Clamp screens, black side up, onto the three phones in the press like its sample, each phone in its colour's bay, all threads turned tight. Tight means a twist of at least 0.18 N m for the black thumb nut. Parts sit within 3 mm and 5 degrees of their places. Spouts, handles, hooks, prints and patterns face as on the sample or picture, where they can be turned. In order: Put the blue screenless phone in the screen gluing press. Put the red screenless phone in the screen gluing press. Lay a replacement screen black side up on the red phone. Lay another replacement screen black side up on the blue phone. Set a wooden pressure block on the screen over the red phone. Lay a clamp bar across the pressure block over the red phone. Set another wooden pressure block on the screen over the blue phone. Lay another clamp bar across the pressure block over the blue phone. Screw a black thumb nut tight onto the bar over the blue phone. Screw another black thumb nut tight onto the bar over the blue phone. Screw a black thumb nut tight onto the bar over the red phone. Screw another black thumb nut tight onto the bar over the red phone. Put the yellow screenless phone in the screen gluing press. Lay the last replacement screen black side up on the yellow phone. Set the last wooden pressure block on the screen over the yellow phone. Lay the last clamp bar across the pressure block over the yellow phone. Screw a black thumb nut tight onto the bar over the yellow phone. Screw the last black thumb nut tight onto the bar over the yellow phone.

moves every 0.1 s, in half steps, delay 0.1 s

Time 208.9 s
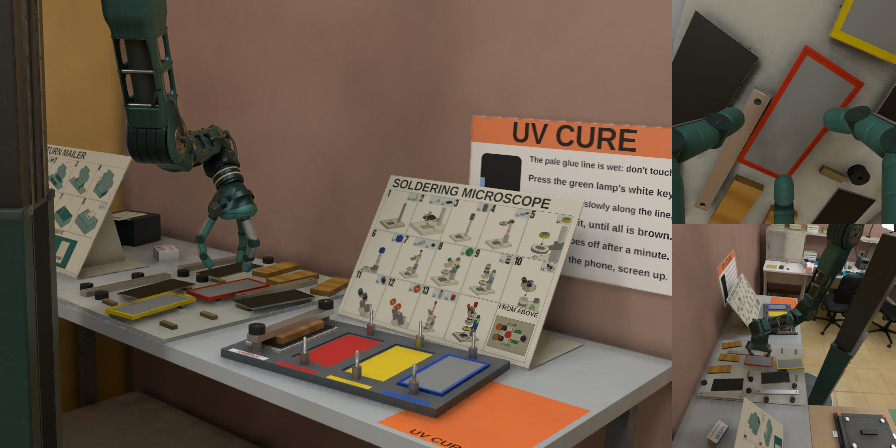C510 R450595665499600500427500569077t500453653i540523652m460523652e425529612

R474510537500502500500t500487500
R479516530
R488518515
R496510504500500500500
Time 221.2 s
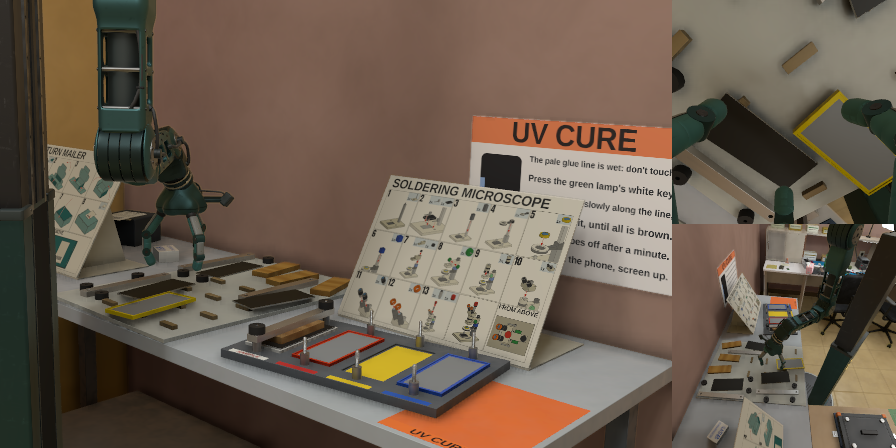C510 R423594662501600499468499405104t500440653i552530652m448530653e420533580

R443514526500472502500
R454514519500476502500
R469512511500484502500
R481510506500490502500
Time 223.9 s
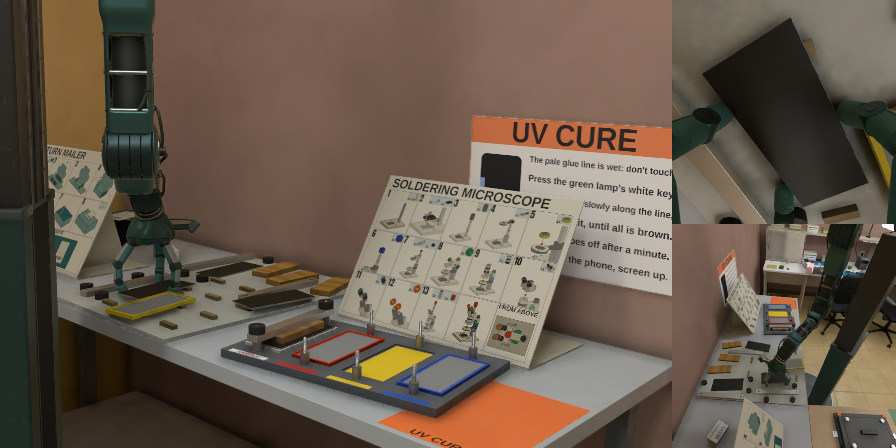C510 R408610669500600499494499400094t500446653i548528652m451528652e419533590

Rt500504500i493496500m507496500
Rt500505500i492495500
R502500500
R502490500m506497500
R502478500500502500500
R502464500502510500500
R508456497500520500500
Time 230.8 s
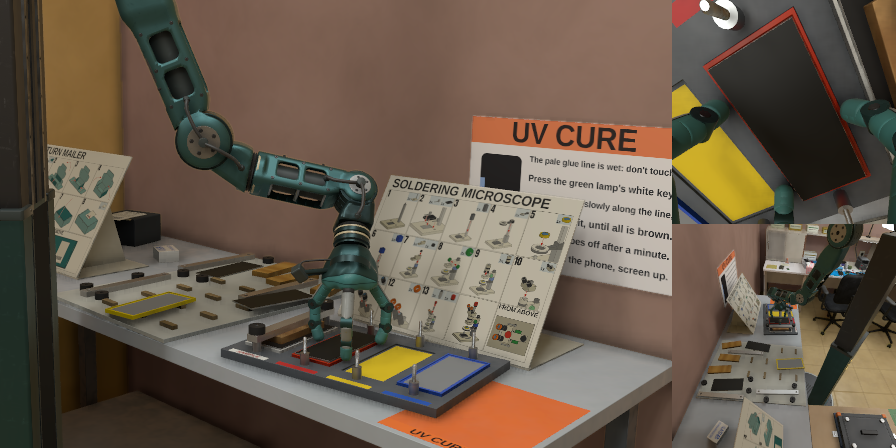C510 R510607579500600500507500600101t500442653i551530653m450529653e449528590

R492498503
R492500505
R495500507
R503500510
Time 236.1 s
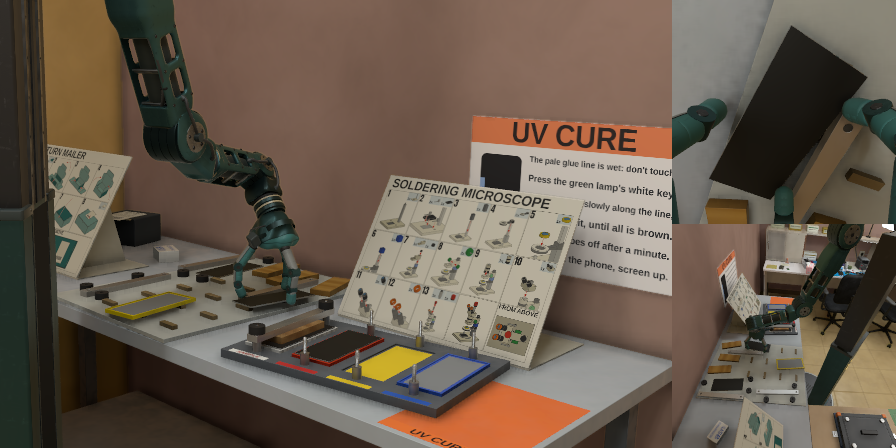C510 R472607655500600501436500577104t500440653i553531652m449530652e432528613

R505506491
R507504491i499499500
R499498492i498499500
R492490497
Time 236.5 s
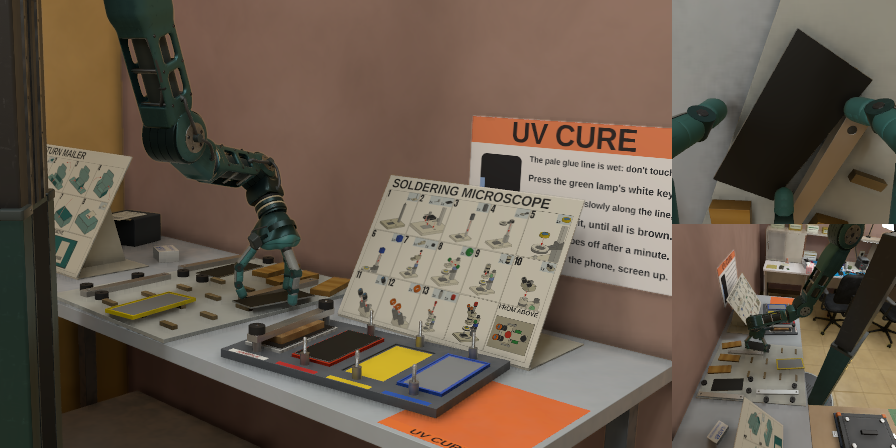C510 R473607654500600501436499577106t500440653i554531652m447531652e433528612

R486484502i498499500
R486484502
R490492501i500500501
Ri501500500
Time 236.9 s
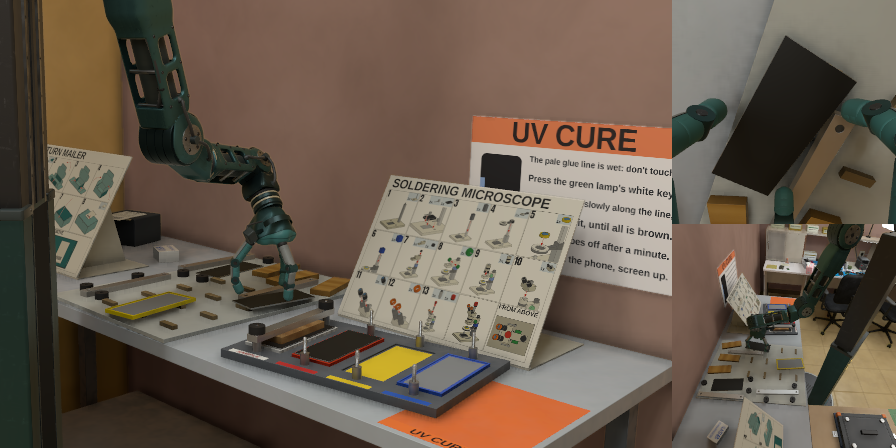C510 R470605654500600500436500577104t500440653i552530652m447530652e431529611

hold
hold
R496502502
R494506505500502500500t500504499i495497500m505497500
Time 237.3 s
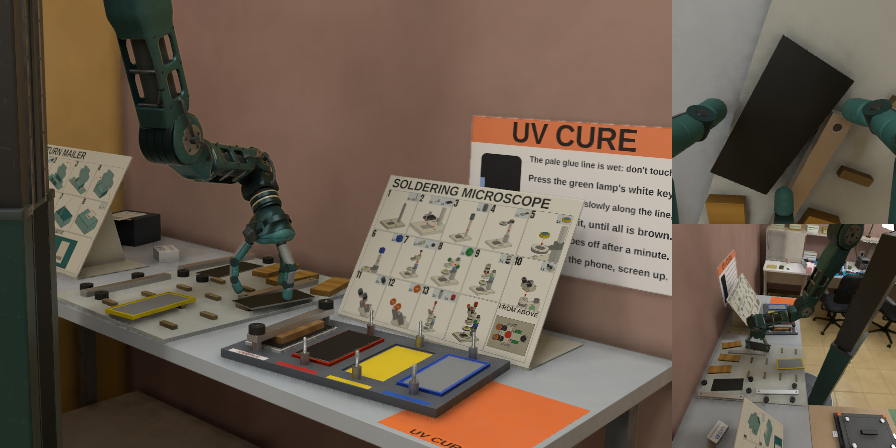C510 R470605654500600500436500577105t500440653i552530652m447530652e431529611

R494516505t500501500i499499500m501499500
R498526502t500503500i495497500m505497500
R498526500t500499500i501501500m499501500
R500518500t500499500
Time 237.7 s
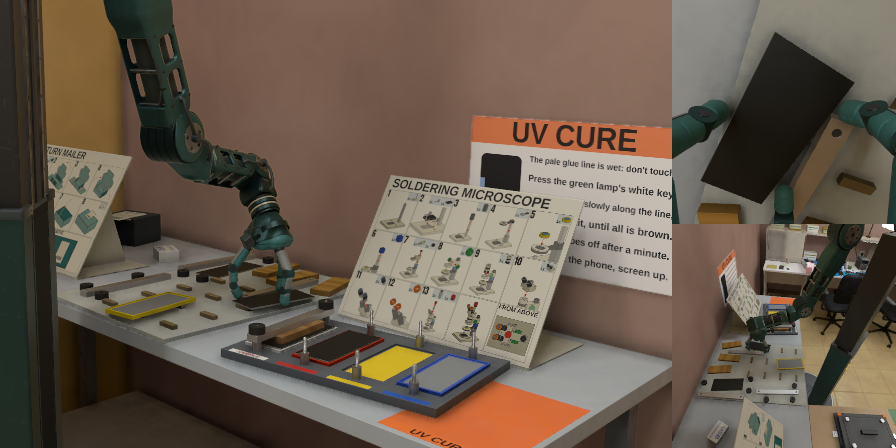C510 R469609655500600500437500577098t500442653i549528652m451529652e431528612

hold
R500502500
Rm498501500
Rt500506500i495497500m504498500
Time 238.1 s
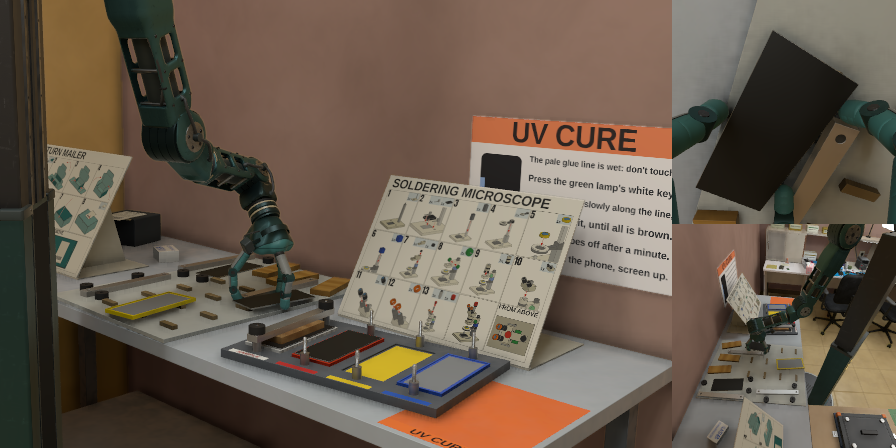C510 R469610655500600500436500577100t500441653i550529652m450529652e432528613

Rt500510500
Rm504497500
Rt500498500i499500500m505497500
hold
hold
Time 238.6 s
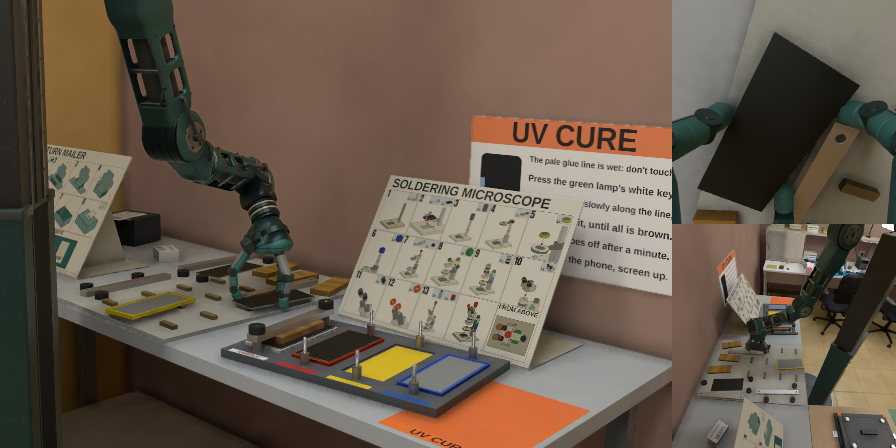C510 R469610655500600500436500577096t500445653i549528652m451528652e432528613

Rt500501499i498499500m502499500
Rt500505500i493496500m506497500
hold
Rt500506500i493496500m507496500
Ri493496500
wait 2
R500490498
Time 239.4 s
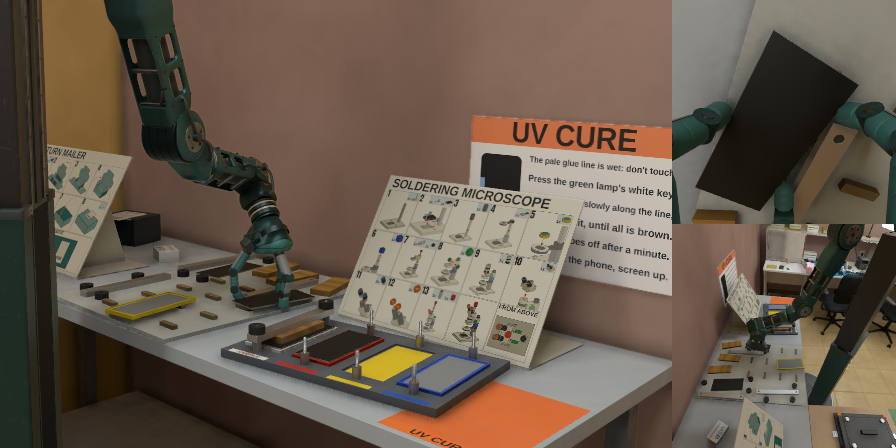C510 R469610655500600500436500577092t500445652i547527652m454526652e432528613

R502478498
R504458496i496498500m504497500
R509442489500498500500
R521430472500496500500
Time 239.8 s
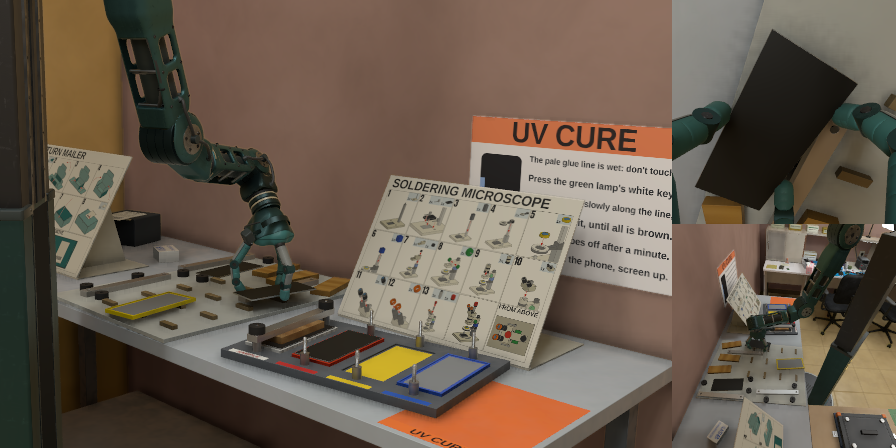C510 R470604654500600500436500577090t500444652i545526652m455526653e431529611

R537426450500494500500
R554436424500492500500i497498500m503496500
R568448406500492500500i497497500m503496500
R575464395498492500500i498497500m503496500
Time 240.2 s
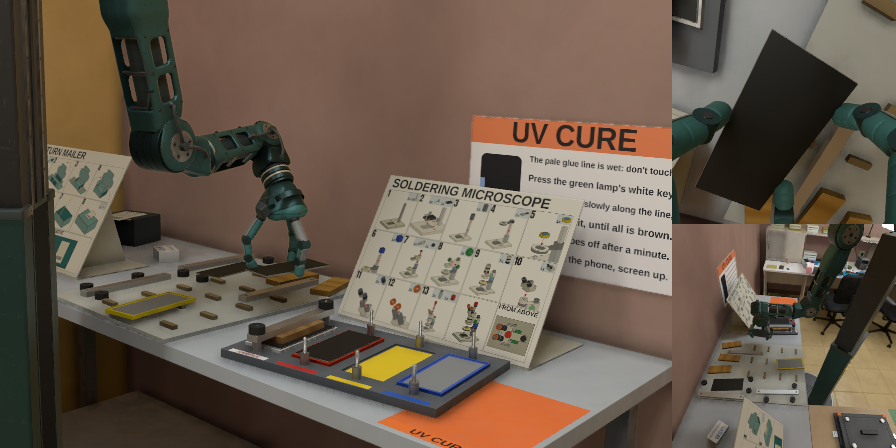C510 R480589640500600501432499574090t500444652i545526652m455526653e429531600

R577474393498492498500i498497500m503496500
R579484393498492498500i498497500m503496500
R581490392500492498500i498497500m502496500
R580496391500490498500i498497500m502495500
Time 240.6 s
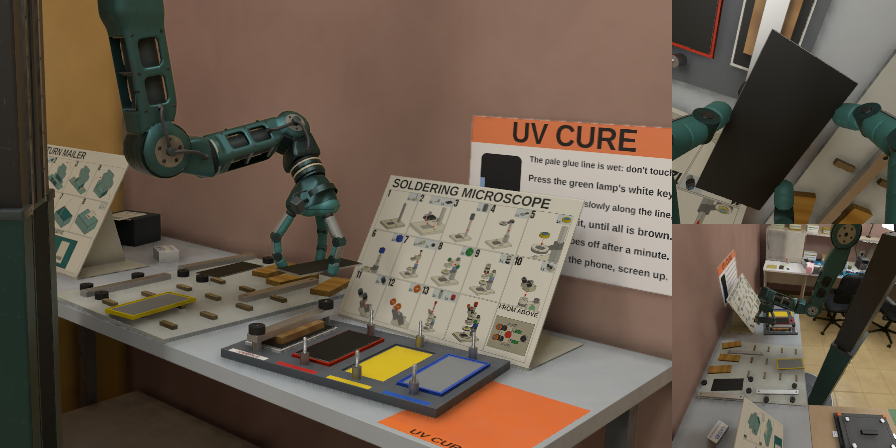C510 R496585618499600501428499570090t500444652i545526652m455526653e429532594

R580500391500490498500i498497500m502495500
R580498391498492498500i498497500m502495500
R583496392498492498500i498497500m502495500
R583494392500492498500i498497500m502495499
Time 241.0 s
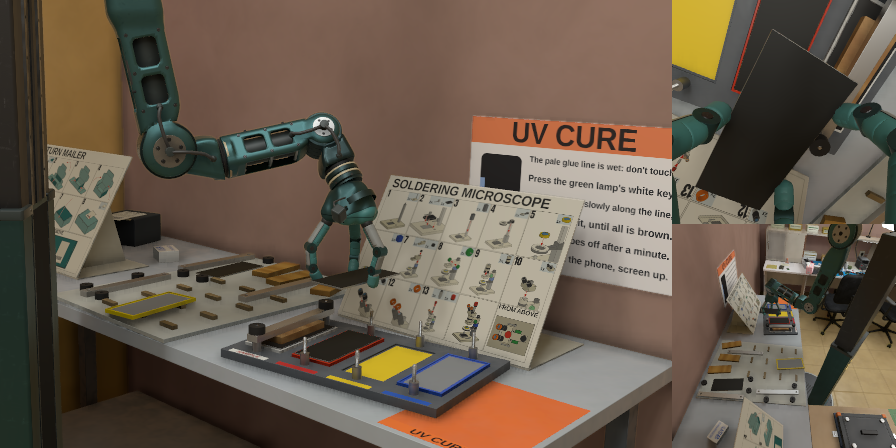C510 R513584595499600500424499565090t500444652i545526652m455526653e436531591

R583492392500492498500i498497500m502495499
R581488392500492498500i498496500m502495500
R579482393498492500500i498496500m502495500
R574478401498492500500i499496500m502496500
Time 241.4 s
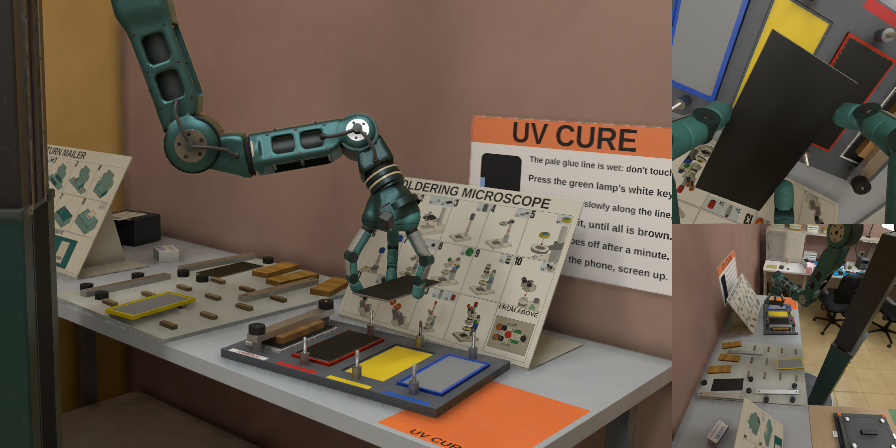C510 R527582575500600501421499561090t500444652i545526652m455526652e446529588

R567474412500492498500i499496500m502495500
R553472432500494498500i499496500m502495500
R538472447500496498500i499496500m502496500
R524476465i499496500m502496500
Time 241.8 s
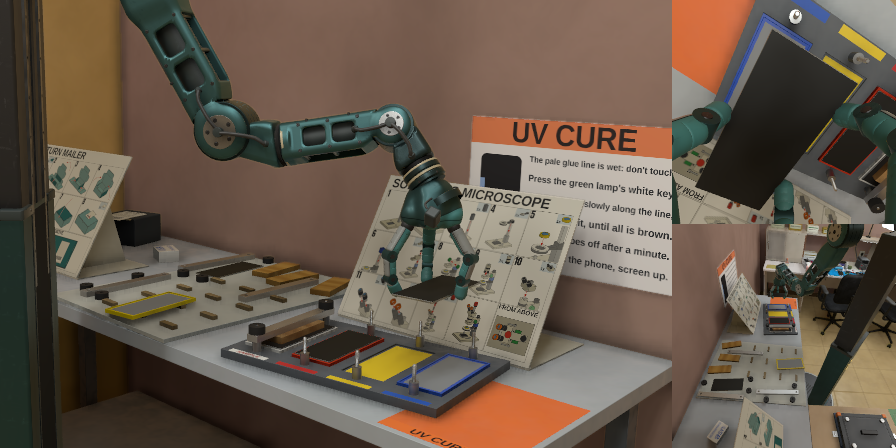C510 R540577558499600501418499557090t500444652i545526653m455526653e460523580

R516480478i499496500m502496500
R509488489i499496500m502496500
Ri499496500m502496500
R500500500498498500500i499496500m503495500
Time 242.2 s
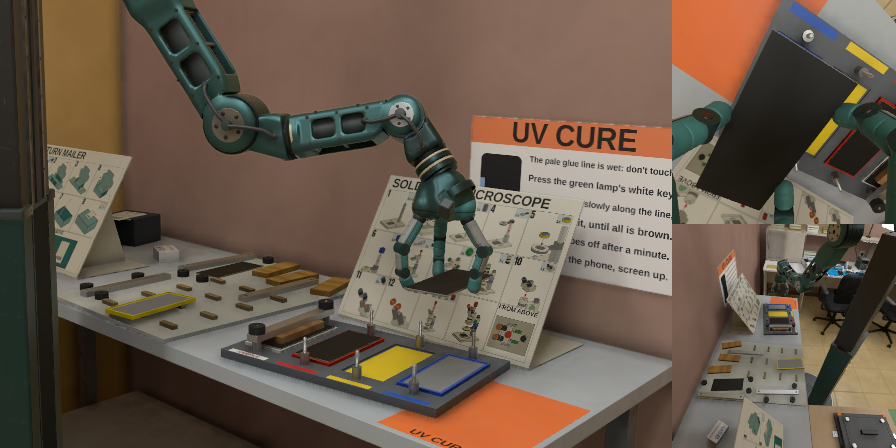C510 R543574554500600501417499556090t500444652i545526653m455526653e464520578

Ri499496500m503495500
Ri499496500m502496500
Ri499496500m502496500
R500508502i499496500m502496500e498510500
R500524500i499496500m502496500e498526500
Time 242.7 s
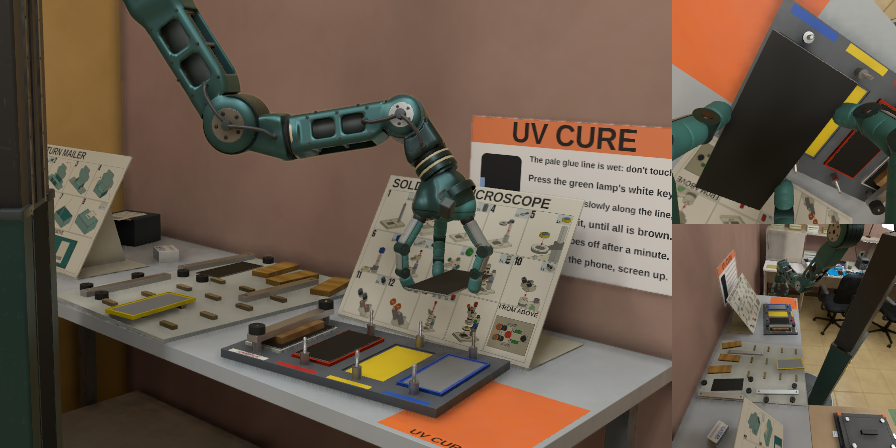C510 R543574554500600500417500556090t500444652i546526653m455526653e464520578

R498542500i499496500m502496500e498540500
R500554500i499496500m503496499e498544500
R500554500i499496500m503496499e500544500
R502546500i499496500m503496500e500544500
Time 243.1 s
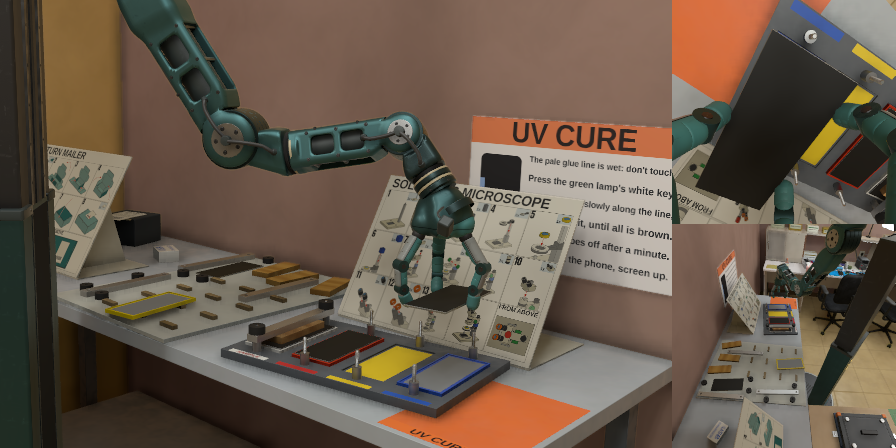C510 R543582554499600500417500556090t500444652i546526653m455526653e464527578

R500542500i499496500m502496500e500544500
R500540500i499496500m502496500e500544500
R500534500i499496500m503496500e500544500
R500518500i499496500m503496500e500532500
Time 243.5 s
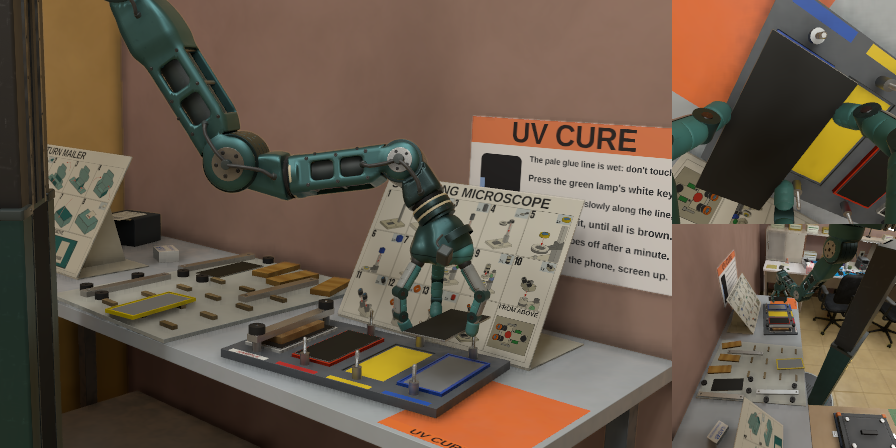C510 R543591554500600500417500556090t500444652i546526653m455526653e464536578

Ri499496500m503496500
Ri499496500m502496500
Ri499496500m502496500
Ri499496500m503496500
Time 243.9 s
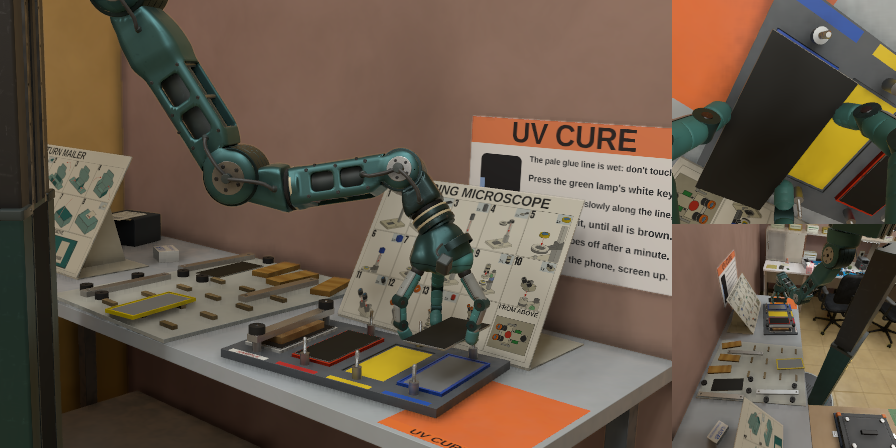C510 R543593554500600500417500556090t500444652i546526653m455526653e464540578

Ri499496500m503496500
R498506504i499496500m503496500
R499514506502502500500i499496500m503496500
R497528506i499496500m503496500
R498540504i499496500m503496499
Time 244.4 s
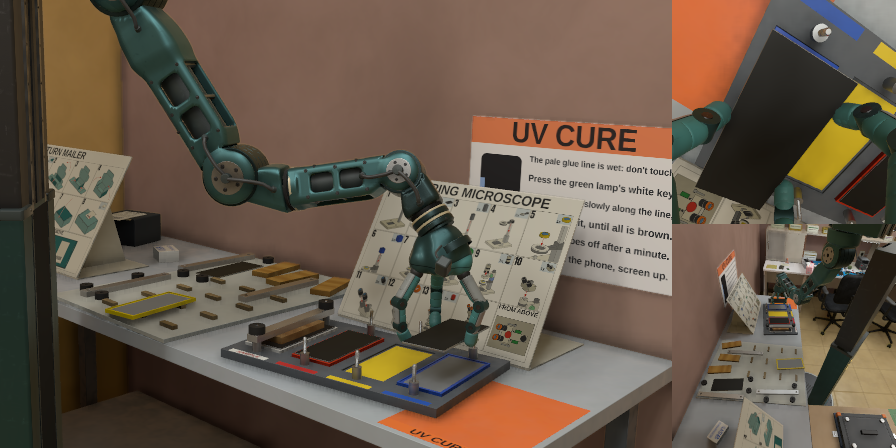C510 R543595555500600500417500556090t500444652i546526653m455526653e464540578

R498548502i499496500m502496499
R500548500i499496500m502496499
R500540500i499496500m502496500
R500526500t500505500i499497500m502496500
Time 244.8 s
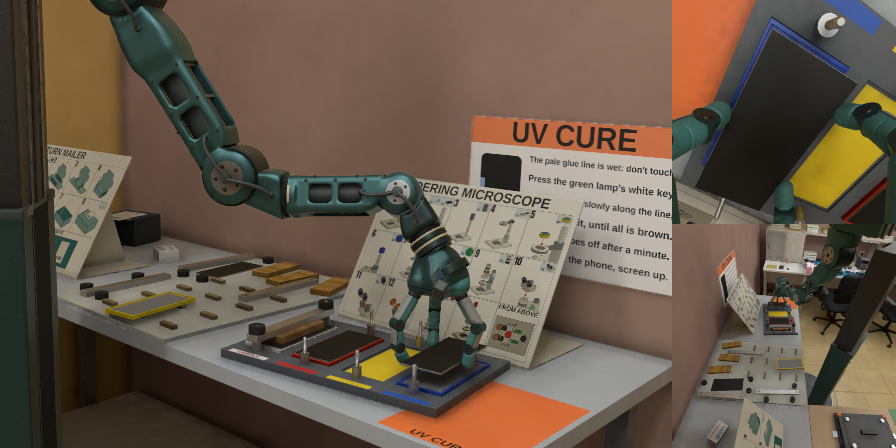C510 R542605555499600501417499556090t500444652i546526653m455526652e464540578

R500514500t500502500i500499500m501498500
Rt500499500m499500500
Rt500499500i501501500
Rt500498500i502501500m498501500
